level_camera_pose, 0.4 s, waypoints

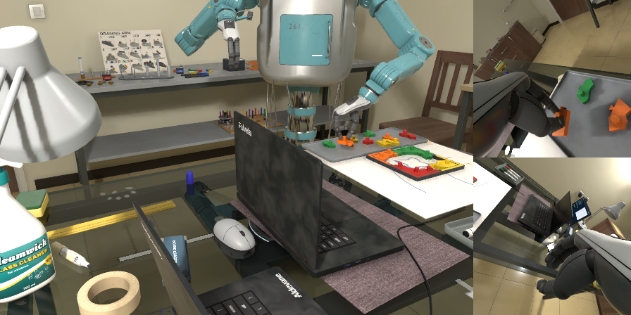R -13 179 1293, 0 100 0, 9 0 -100, 31, tips 15 24 124, 24 70 125, 6 70 125. L 351 404 1206, 0 100 0, 100 0 0, 2, tips 15 -33 124, 16 -57 125, 7 -44 71. Base. Camera 469, 0 37 93, 100 1 0
R497545573500600500509500400031t500500500i500500500m500500500 L588601552500600500600500500002t500500500i500500500m500500500 B500500500

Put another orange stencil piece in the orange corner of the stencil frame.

R497545573500600500509500400032 L595601545500600500582500557000t500498499i500503499
